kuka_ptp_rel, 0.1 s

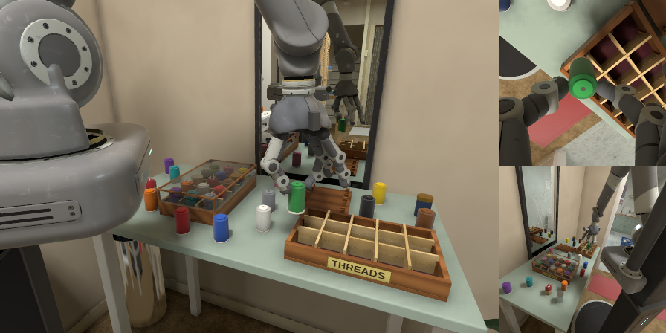R joints -48 20 -36 132 15 36 -21, 445 104 159, 4 1 -100, 99 10 4, 31, tips 0 -28 175, 30 97 176, 0 26 178, -30 95 177. Torso joints 787. Base. Camera 222 -392 375, 23 92 -32, 97 -24 -1

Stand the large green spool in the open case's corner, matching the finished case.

PTP_REL {A1 1.64, A2 0.98, A3 0.82, A4 -0.09, A5 1.18, A6 -0.80, A7 -1.55}
GRIP(15.2)
